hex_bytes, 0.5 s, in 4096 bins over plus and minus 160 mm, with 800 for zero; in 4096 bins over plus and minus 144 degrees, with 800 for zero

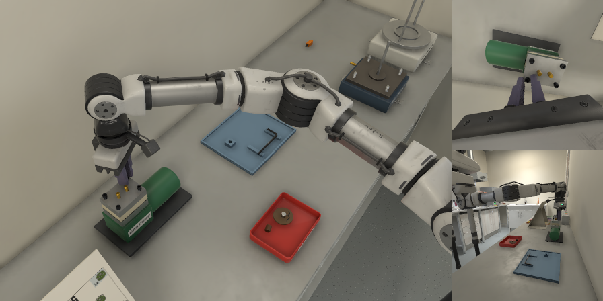R -198 721 556, 1 100 0, -24 0 -97, 15. Base. Camera 866, 2 75 66, 100 -3 0

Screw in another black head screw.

8058048027FE802797FFF800800800
